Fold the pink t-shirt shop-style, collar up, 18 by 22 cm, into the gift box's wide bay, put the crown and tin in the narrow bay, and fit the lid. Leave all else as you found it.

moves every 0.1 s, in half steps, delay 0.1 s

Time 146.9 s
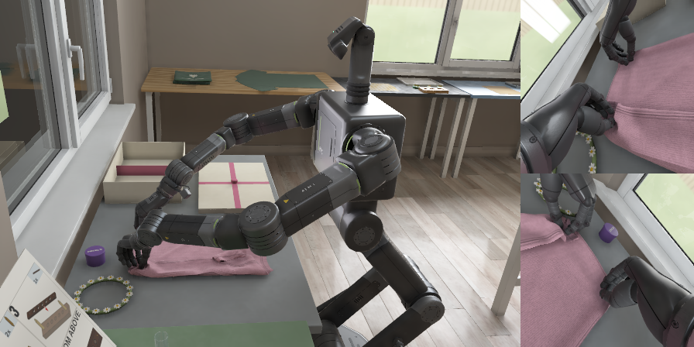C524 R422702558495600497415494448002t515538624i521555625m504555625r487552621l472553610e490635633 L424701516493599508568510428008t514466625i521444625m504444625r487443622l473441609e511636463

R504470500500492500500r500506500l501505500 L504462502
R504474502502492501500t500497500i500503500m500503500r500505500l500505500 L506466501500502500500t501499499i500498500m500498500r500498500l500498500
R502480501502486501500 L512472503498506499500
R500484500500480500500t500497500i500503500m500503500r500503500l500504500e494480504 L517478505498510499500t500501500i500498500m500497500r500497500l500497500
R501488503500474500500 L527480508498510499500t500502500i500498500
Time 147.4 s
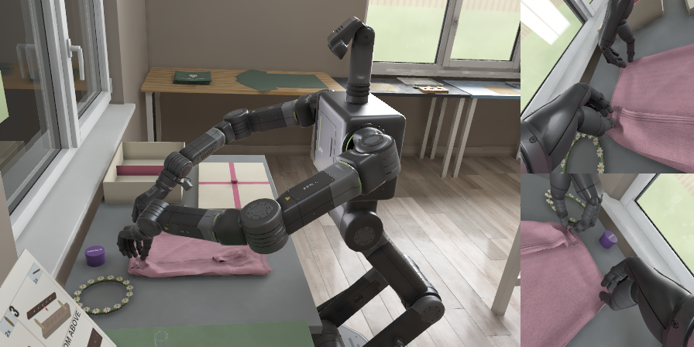C524 R422697558495600497420495441009t515535624i521558625m504558625r487559621l472561610e490632635 L425695517493600507566510426009t515465624i521441625m504442625r487441622l473439609e511633460

R502488505500474500500t500497500i500503500m500503500r500503500l500503500 L538482512500512500500t500503500i500497500m500497500r500497500l500498500
R504488506500474500500 L549480517500512500500i500498500
R504490506500474500500t500497500i500503500m500503500r500503500l500503500 L559482519499512497500t500503500i500498500m500498500r500498500l500498500e515486470
R504490506500474500500 L567484522499512497500i500498500m500498500l500498500e516484468
R503490508500474500500t500498500i500502500m500502500r500502500l500502500 L571484527498512499500t500503500i500497500m500497500r500498500l500497500
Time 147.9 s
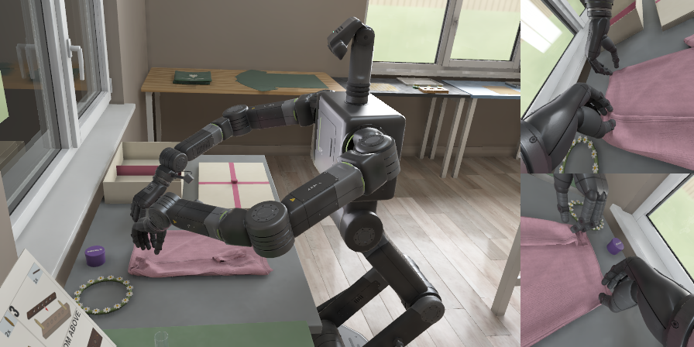C524 R422695559496600496435495424016t515531624i521562625m504562625r487563621l472565610e489629636 L436691520495600507559508420016t515469624i521438625m504438625r487437622l473436609e514631454

R503492508501474498500 L577484529498512499500r500498500
R503492508501474498500t500498500i500502500m500503500r500503500l500502500 L580484531499512497500t500503500i500497500m500497500r500497500l500497500
R504492506500472500500i500502500r500502500 L582486531499512497500
R506494507502474501500t500497500i500503500m500503500r500503500l500503500 L581488533499512497500t501502500i500498500m500498500r500497500l500497500
R506494507502474501500 L579490534498512499500e511492485
